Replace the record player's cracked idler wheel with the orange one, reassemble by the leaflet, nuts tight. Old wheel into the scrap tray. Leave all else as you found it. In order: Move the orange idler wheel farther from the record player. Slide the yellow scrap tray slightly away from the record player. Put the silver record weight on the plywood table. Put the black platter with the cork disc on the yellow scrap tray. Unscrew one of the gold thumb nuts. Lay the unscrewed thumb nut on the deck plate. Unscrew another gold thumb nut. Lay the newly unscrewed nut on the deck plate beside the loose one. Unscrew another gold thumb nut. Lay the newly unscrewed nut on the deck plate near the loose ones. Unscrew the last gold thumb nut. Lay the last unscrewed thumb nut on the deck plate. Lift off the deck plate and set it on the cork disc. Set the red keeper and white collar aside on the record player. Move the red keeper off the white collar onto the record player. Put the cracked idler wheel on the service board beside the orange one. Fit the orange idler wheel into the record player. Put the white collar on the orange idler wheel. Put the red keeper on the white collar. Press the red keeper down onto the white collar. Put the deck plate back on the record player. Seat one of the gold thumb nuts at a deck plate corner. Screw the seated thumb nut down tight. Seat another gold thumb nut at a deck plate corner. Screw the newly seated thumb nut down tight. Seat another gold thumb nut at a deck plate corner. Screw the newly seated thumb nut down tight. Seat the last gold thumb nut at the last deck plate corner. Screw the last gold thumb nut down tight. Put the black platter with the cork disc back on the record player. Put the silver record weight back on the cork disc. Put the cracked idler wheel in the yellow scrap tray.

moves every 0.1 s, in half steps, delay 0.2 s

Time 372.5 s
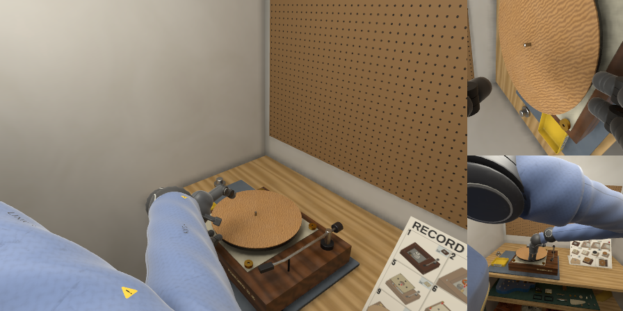C528 R484646434542566563457575450103t500433677i515557678m485558678e492564276

R501500552481508514500t500510500i500488500m500488500
R498502559479508517500t500510500i500488500m500488500
R499500572477510520500t500510500i500495500m500495500
R501500580473512523500t500512500i500495500m500495500
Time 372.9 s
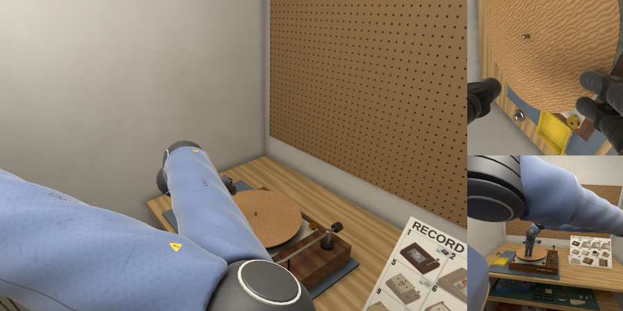C528 R485646444538576553447565445078t500443677i515543678m485544678e500569298

R499500587470512523500t500512500m500497500
R498500588470512523500t500508500i500499500m500499500e514486672
R497502583473510523500t500510498i500490498m500490498e509458654
R499500577477510520500t500504500i500499500m500499500e507434633
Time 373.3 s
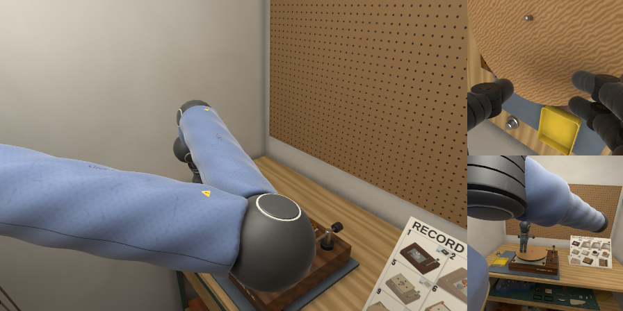C528 R486646460528589537434546440057t500457677i515536678m485536678e506572330

R500500578477510520500t500511498i500492499m500492499e499424633
R500500585474510521500t500500501i500504501m500503501e489422645
R499502591473512522500e478428647
R496502591475512522500e467434644
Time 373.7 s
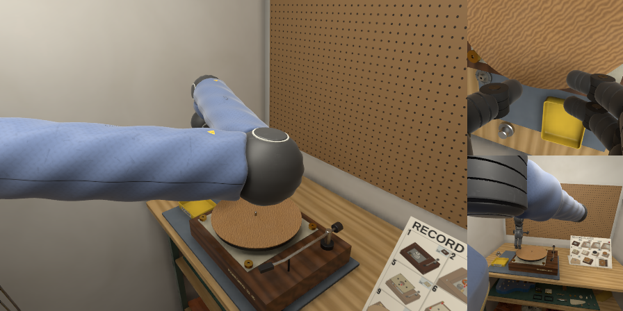C528 R486647476515597518424523439043t500466676i515531678m485532678e507560360

R491504595483508515500i500502500e458434636
R488506603493502507500t500499500e453432626
R483508607m500501500
R481512606501500498500
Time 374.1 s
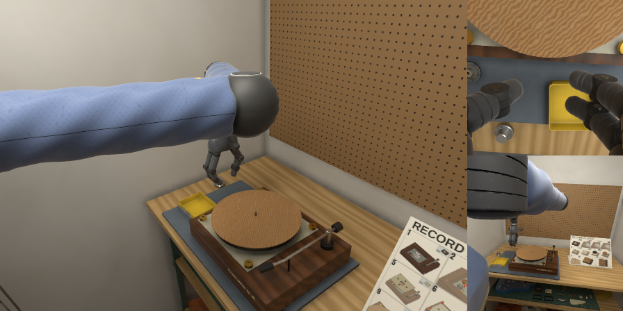C528 R486648496500600500418501443047t500465677i515534678m485534678e501545391

R479512606
R479514606
R477514608e412424619
R476514610e405422619
